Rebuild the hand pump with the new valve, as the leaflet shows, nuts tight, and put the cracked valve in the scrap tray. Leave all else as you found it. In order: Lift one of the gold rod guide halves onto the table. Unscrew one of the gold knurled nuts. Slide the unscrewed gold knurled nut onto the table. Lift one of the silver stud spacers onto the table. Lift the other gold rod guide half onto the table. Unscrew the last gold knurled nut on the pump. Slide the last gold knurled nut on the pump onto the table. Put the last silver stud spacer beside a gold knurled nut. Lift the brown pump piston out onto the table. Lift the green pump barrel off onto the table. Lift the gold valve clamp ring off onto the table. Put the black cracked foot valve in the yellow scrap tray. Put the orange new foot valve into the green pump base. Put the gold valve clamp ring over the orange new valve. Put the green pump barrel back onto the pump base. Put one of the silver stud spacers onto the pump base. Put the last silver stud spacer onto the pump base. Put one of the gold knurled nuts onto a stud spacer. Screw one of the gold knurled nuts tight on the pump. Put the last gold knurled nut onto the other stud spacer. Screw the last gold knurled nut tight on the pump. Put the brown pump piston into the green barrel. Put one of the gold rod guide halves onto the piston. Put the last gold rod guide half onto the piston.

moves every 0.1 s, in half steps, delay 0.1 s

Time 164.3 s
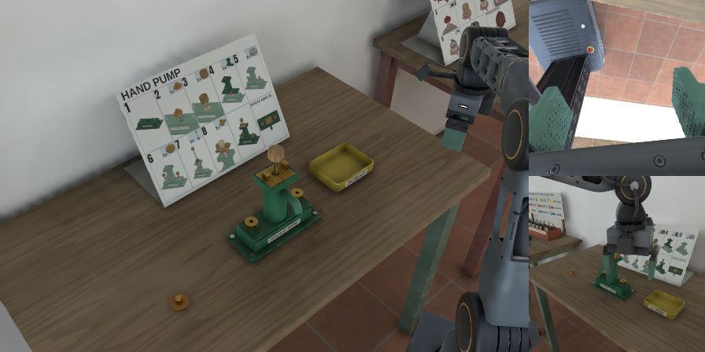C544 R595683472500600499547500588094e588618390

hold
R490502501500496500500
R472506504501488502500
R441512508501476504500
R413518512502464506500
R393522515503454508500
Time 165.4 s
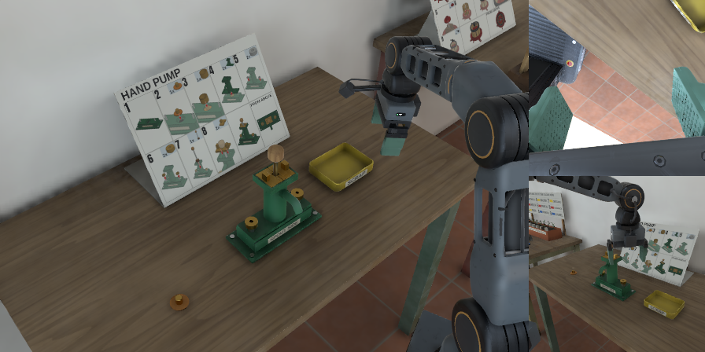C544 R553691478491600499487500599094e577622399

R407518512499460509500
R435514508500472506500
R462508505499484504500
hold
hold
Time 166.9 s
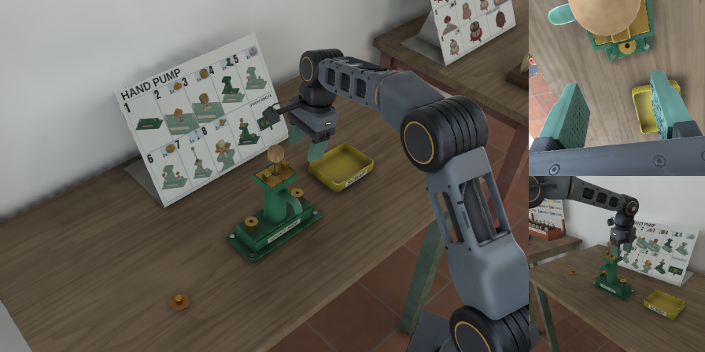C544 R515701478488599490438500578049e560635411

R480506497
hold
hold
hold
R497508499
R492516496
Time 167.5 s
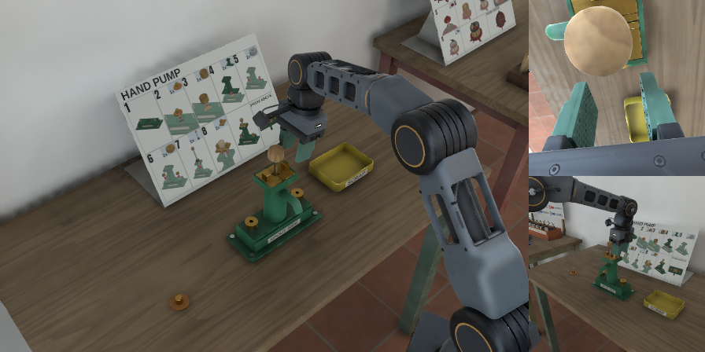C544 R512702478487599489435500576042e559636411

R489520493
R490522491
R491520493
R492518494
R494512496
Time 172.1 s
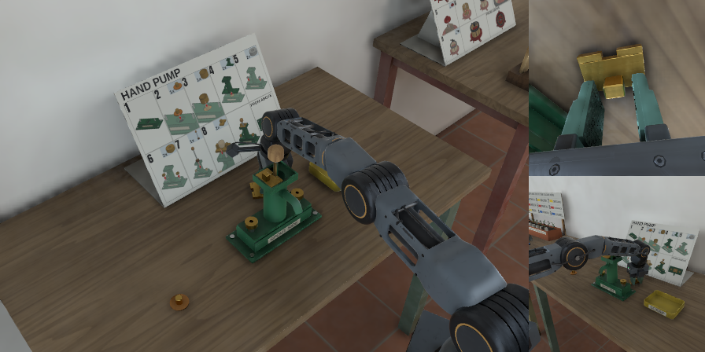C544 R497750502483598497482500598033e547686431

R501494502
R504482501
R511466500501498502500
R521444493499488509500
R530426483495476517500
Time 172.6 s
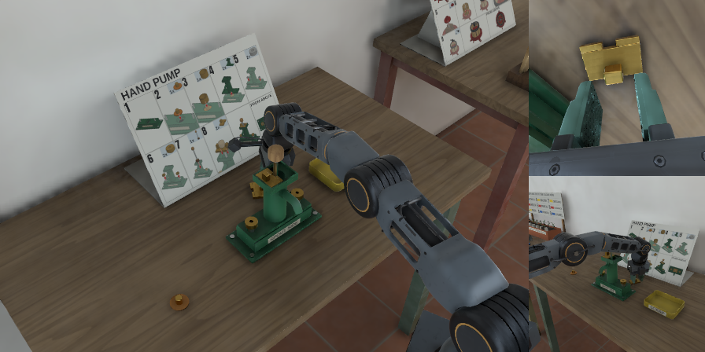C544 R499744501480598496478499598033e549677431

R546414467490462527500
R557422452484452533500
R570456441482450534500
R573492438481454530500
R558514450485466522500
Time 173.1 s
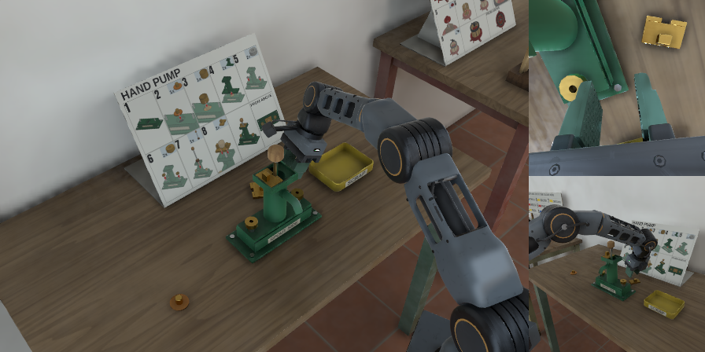C544 R514730489461588474443499582033e562656428

R539514467488478515500
R519510483494488506500
R506506494496496501500
R499502498
R500500500
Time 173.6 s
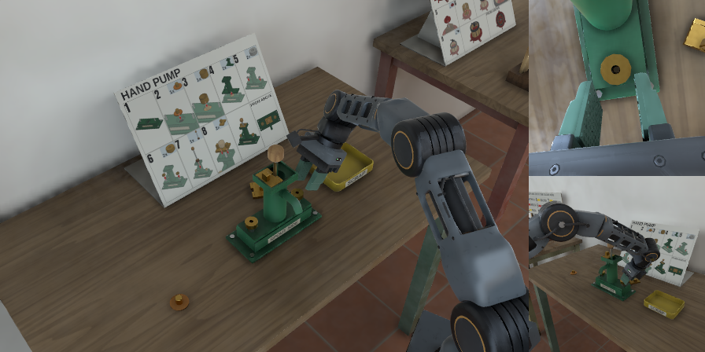C544 R519732485458584465435500576033e564655429

R500500500
R497506497
R492514494
R491520493
R491520493
R491518493
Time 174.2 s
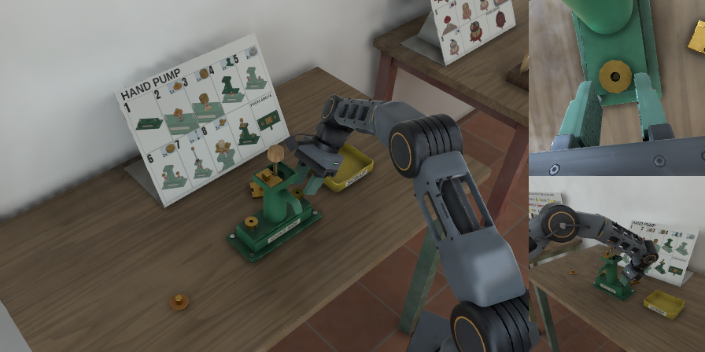C544 R518735483458584465435500576033e563656429

R492516494
R496512495
hold
R500500500
hold
hold
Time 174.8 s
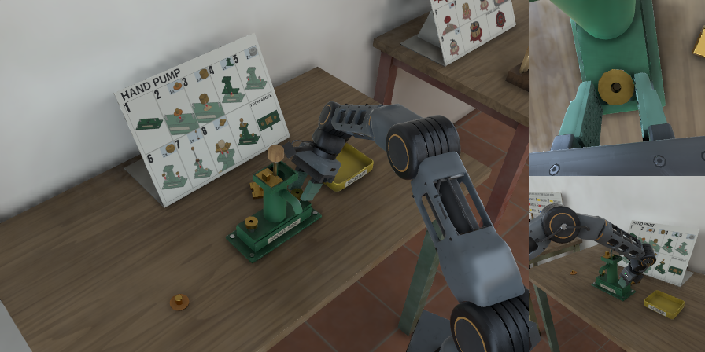C544 R517737482458584465435500576033e563657429

R503500497499500498500
R503500490
R483498476
R463498462
R463500473
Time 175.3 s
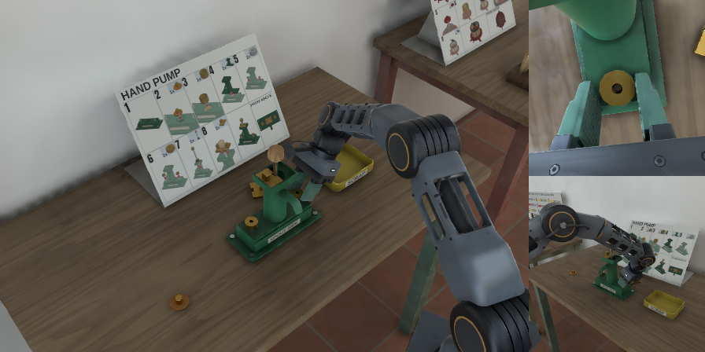C544 R515737480458584465436500577034e561654427

R482500498
R513500525500498500500
R536500536
R536500523
R519500500
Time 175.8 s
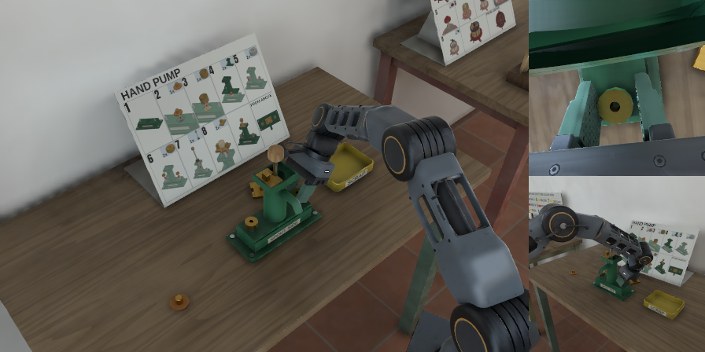C544 R515737482459584464435500576034e562657429

R488498472
R465498461
R465500474
R482500498
R511500526
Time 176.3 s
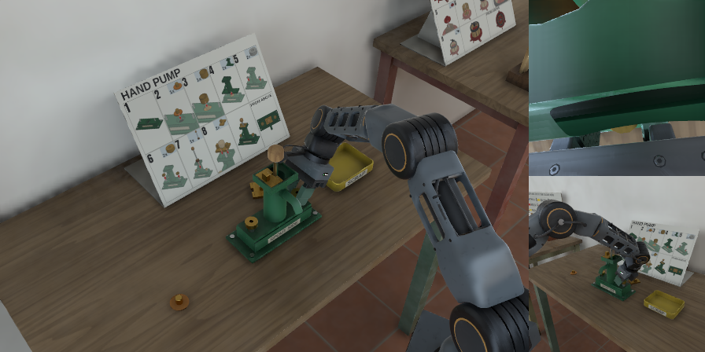C544 R511737478459584465435500576033e560655427

R536500536
R536500523
R519500500
R488500472
R464498464
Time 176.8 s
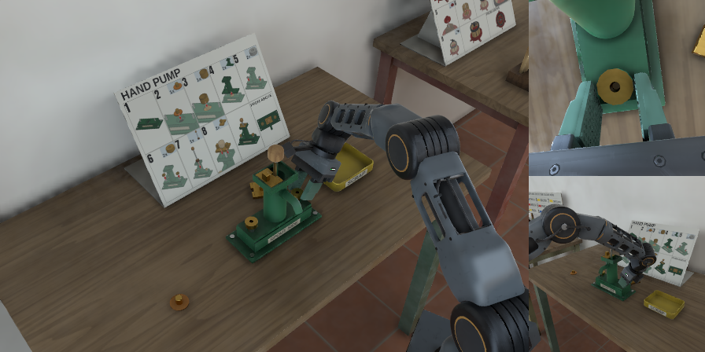C544 R516737482459584465435500576034e562655428

R465500472
R482500498
R511502526
R536502536
R536500523
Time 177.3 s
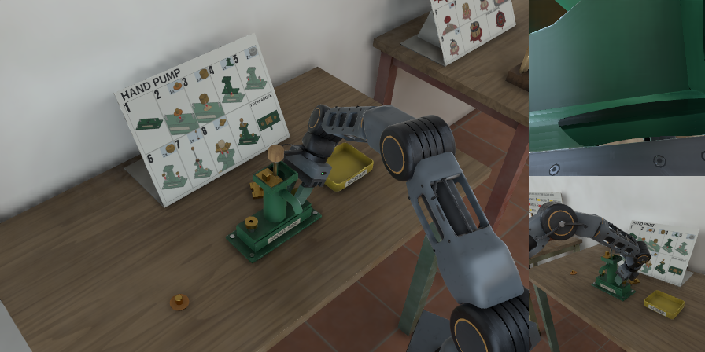C544 R514737481459584464435501576034e561657429

R519500500
R488498472
R465500461
R465500474
R480500497
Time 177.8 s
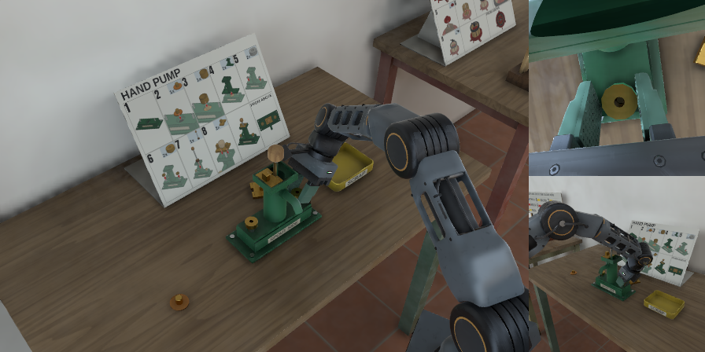C544 R512737478459584465435500576034e560654427

R511500526
R536500536
R537500525
R519500500
R488500472
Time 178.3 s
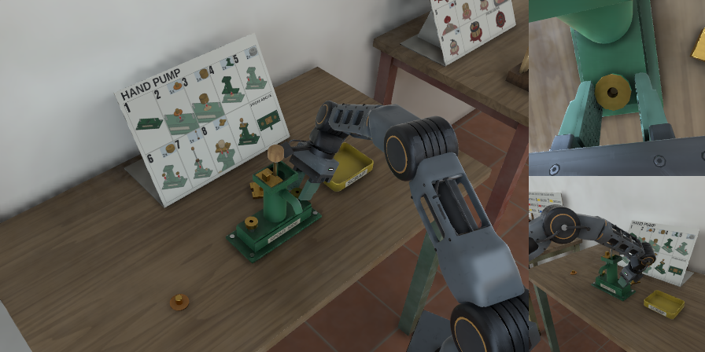C544 R517738483459584465435500576033e562656429

R465498461
R465500474
R480500497
R511500526
R536500536
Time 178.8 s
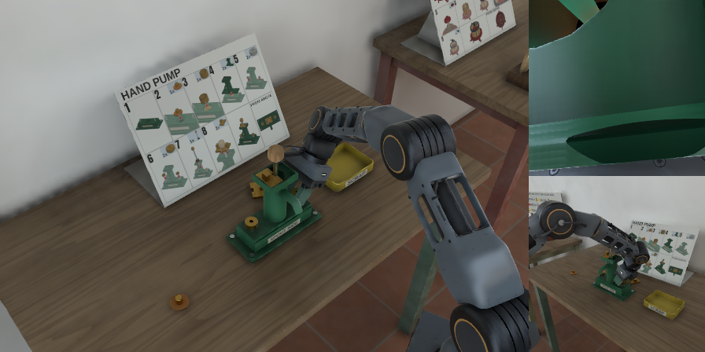C544 R511737479459584464435500576034e560656428

R537500525
R519500500
R488500472
R465498461
R465500474
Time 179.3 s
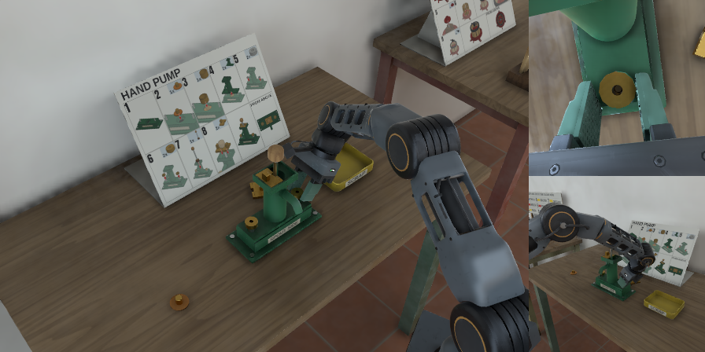C544 R514737480459584465435500576034e561654427

R482500498
R511500526
R536502536
R537500525
R521500499
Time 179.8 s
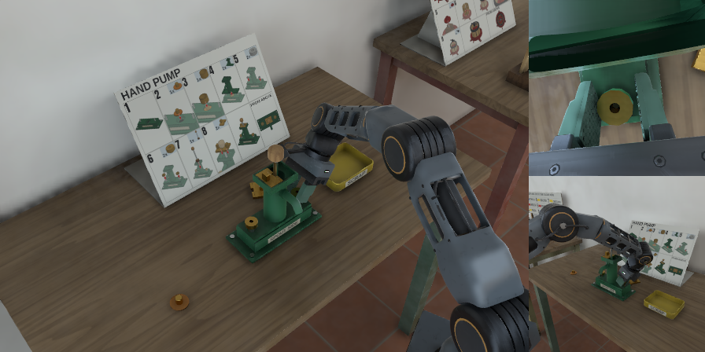C544 R515737482459584464435500576033e562657429

R488500472
R463500462
R465500472
R482500498
R511500526
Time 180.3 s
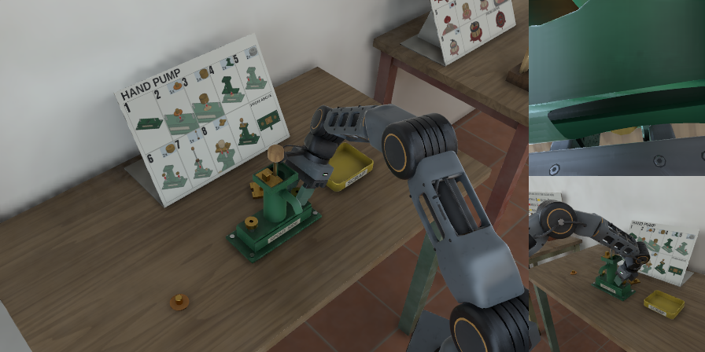C544 R511737478459584465435500576033e560655427

R534500537
R533500527
R519500510
hold
hold
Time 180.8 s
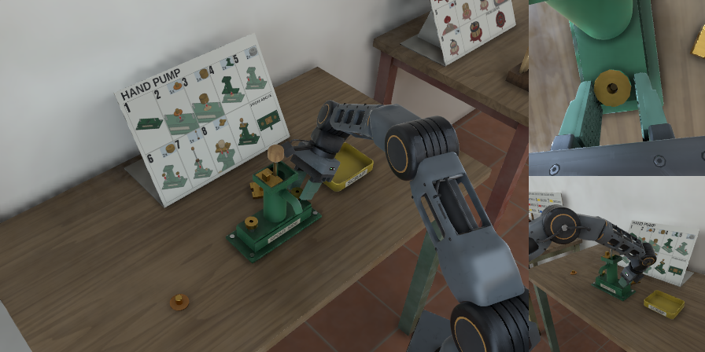C544 R516737483459584465435500576033e562657430

hold
R502500495
R502500489
R482500474
R463500462
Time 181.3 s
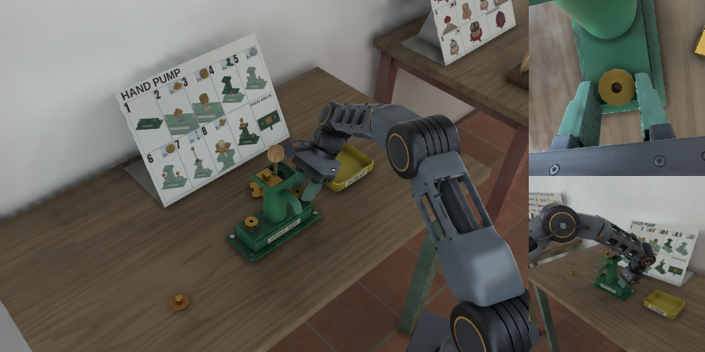C544 R514737480459584465435500576034e562655428

R465500472
R482502498
R512502523
R536500536
R536500523
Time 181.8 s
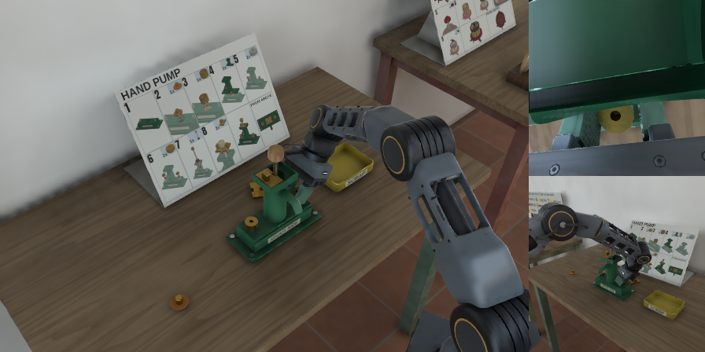C544 R514738481459584464435500576033e561657429

R519500500
R488500472
R465498461
R465500472
R480500497
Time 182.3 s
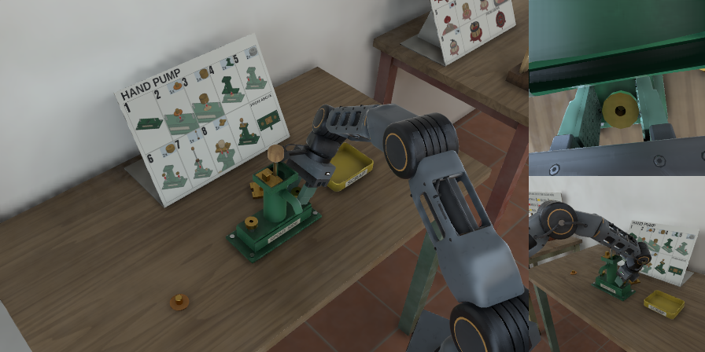C544 R511738478459584465435500576033e560654427

R511500526
R536500536
R537500525
R519500500
R488500472
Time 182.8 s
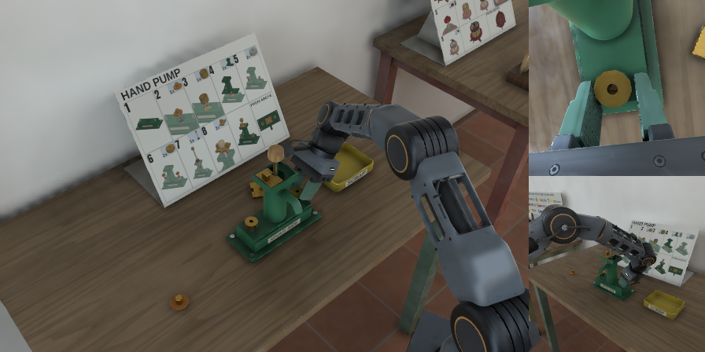C544 R517738482459584465435500576034e562656429

R465498461
R465500472
R482500496
R513502525
R536502536
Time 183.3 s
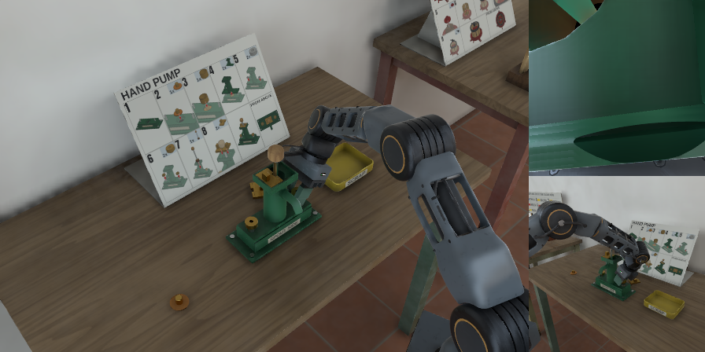C544 R513738480459584464435501576034e560656428

R536500523
R519500500
R488498472
R463500462
R465500472
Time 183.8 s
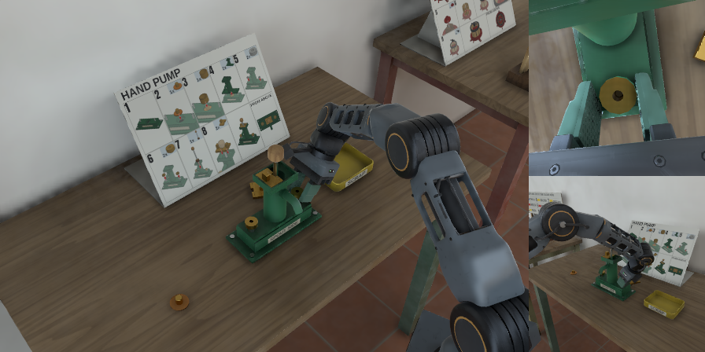C544 R513737479459584465435500576034e561654427

R482500496
R513500525
R534502537
R536500523
R520500497
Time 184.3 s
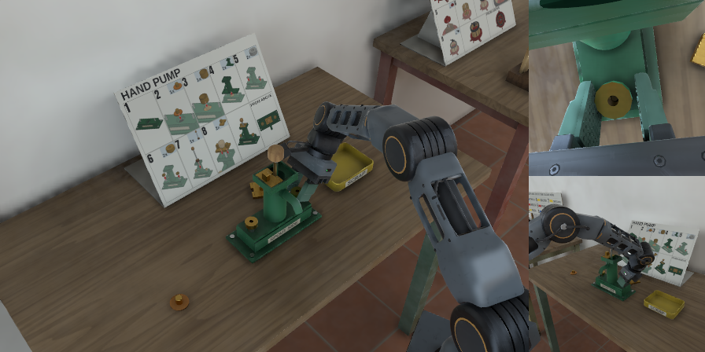C544 R516738483459584464435500576033e562657429

R488498472
R464500464
R466500476
R483500500
R513500525
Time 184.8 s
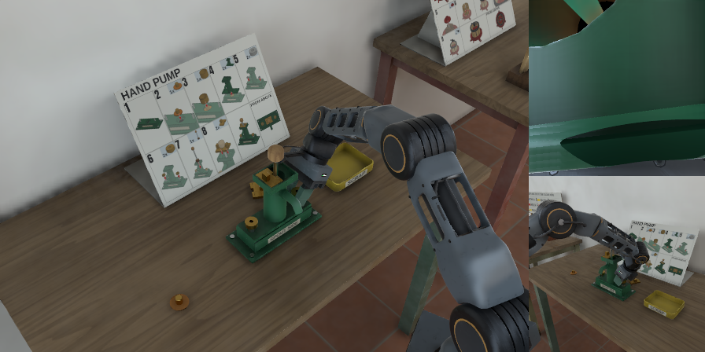C544 R511737478459584465435500576033e560655427

R534500537
R529496522
R508494499
R488486483
R483482483
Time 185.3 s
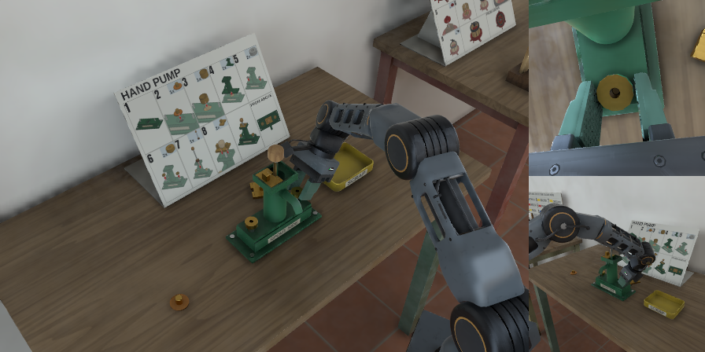C544 R515736481459584465435500576033e562655428

R488486489
hold
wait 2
R500500500500500500467
hold
hold
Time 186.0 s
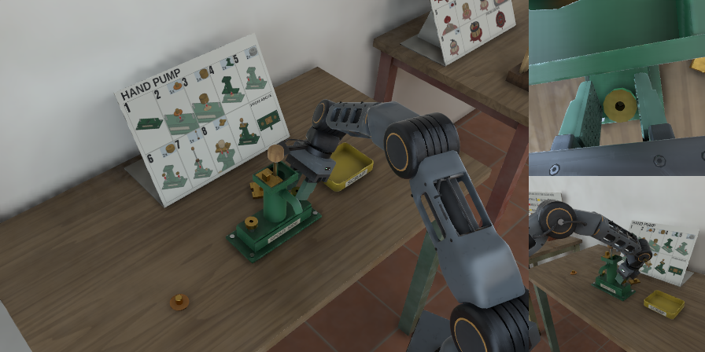C544 R513734480459584465435500576033e561654427

hold
hold
hold
R502498499500494500500
R502498499500484500500
R501496497500474500500
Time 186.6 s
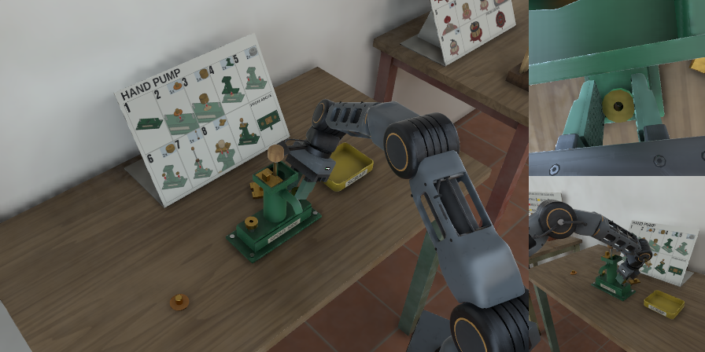C544 R513734480460584464433500574028e561655428

R503496497500472500500
R501496497500478500500
R502500499498488501500
R500500500
R500498500500500500500
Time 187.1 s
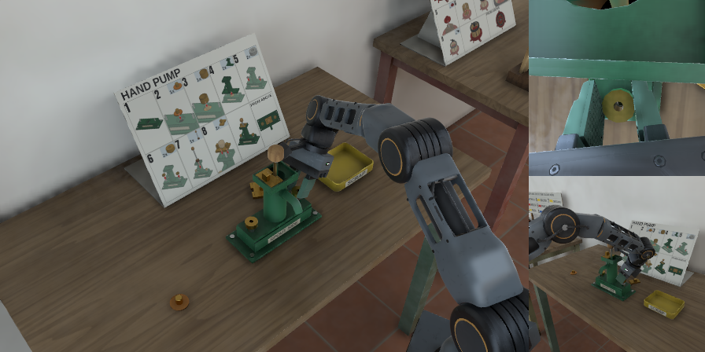C544 R514734479467584456420500561028e559659429

hold
hold
hold
R501490502
R506482506
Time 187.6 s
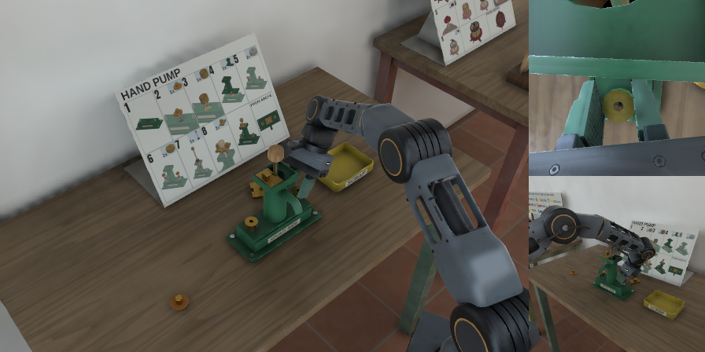C544 R514733479467584457421500561028e559658429

R531488510500506500500
R557504512500510500500
R580528504500516500500
R589548494500522500500
R587558488500522500500
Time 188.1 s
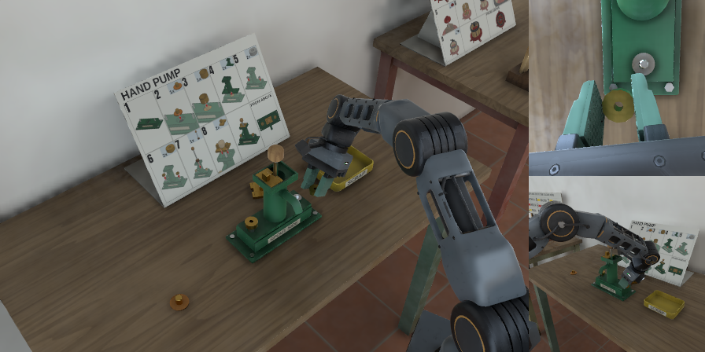C544 R529737480462584461428500570028e568654429

R577560490502518499500
R549552493501512497500
R520540497499506498500
R504528501
R500520500
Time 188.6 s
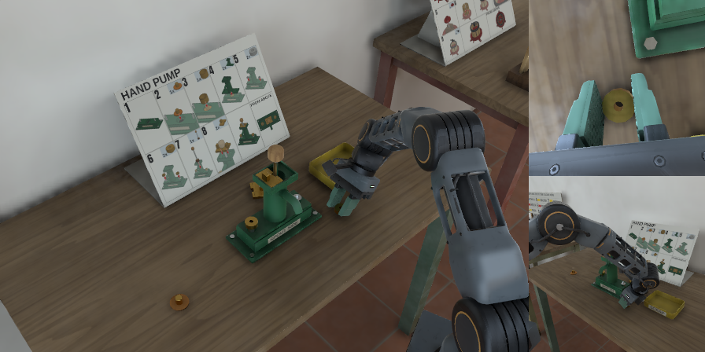C544 R540749479459584465435500576028e573655431

hold
hold
R500502500500500500514
R500500500
hold
R500498500
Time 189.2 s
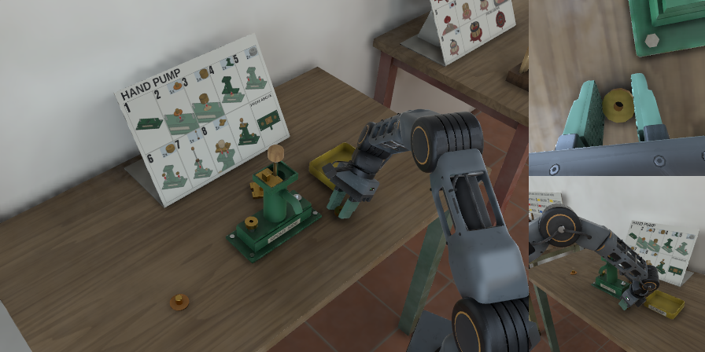C544 R540750479459584465435500576035e573656432

hold
R500494500
R506482506
R507468513
R479452514
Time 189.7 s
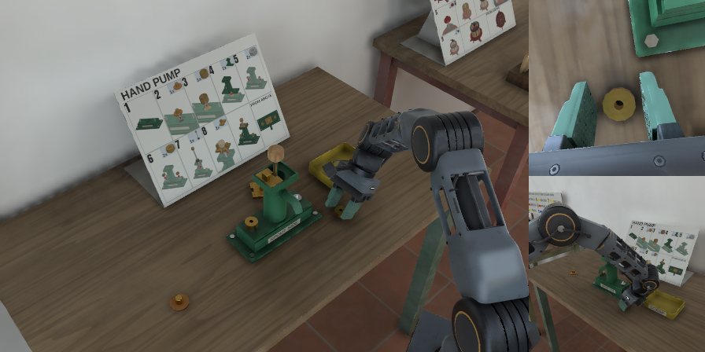C544 R541747480459584465435500576042e574654431

R443442512
R410446509
R399458508
R413474505499500503500
R439484502
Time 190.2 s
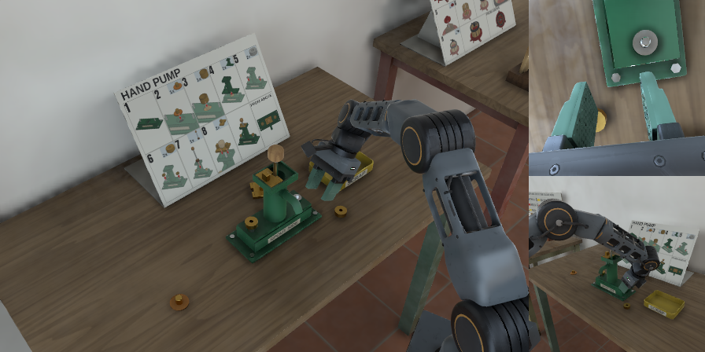C544 R523735483459584465435500576042e565654429

R473492501
R492498501
hold
hold
R494506496
R490510491
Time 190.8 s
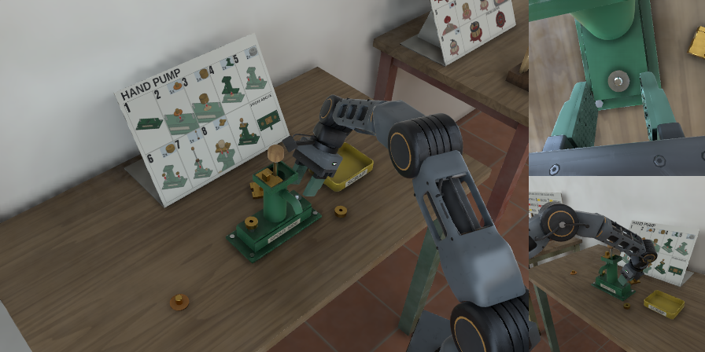C544 R517734483458584464435500576042e563655429

R485514488
R485514488
R485516488
R486514490
hold
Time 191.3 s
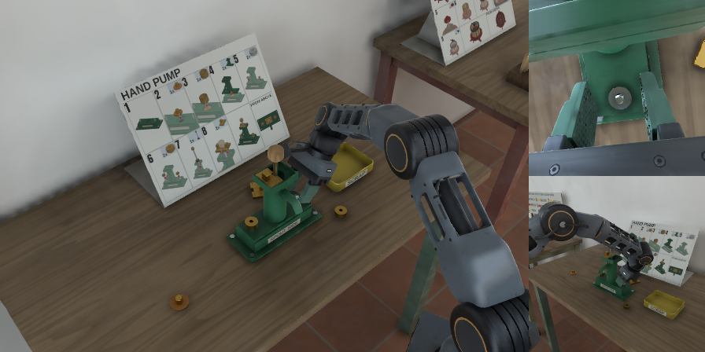C544 R513737480458584464435500576042e561656428

R497502499
hold
hold
R500500500502500499460
R500500500502500499460
R500500500500500500460
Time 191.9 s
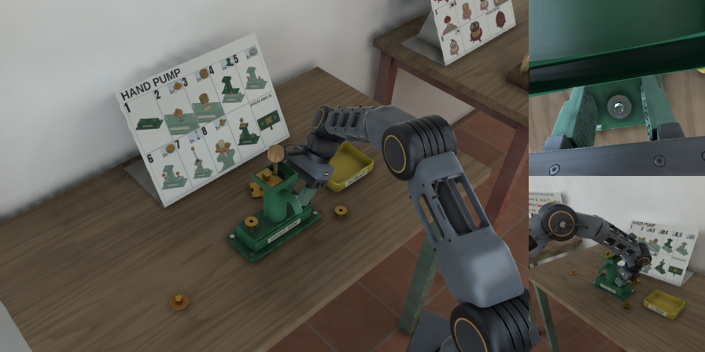C544 R513738479458584465435500576042e561656428

hold
R500500500500500500468
hold
hold
hold
R500494500
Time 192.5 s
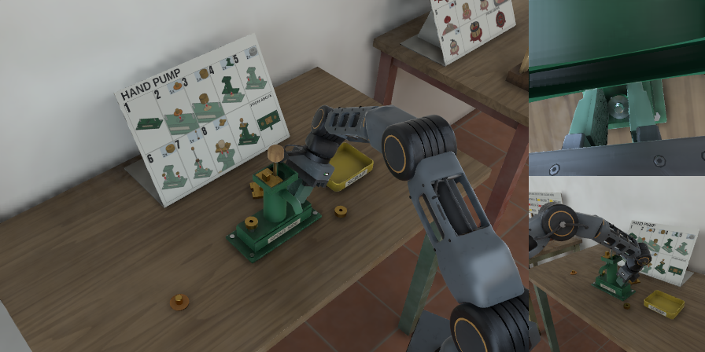C544 R513738479458584465435500576021e561656428

R500484500
R500476500
R502474499
R513478506
R536488517
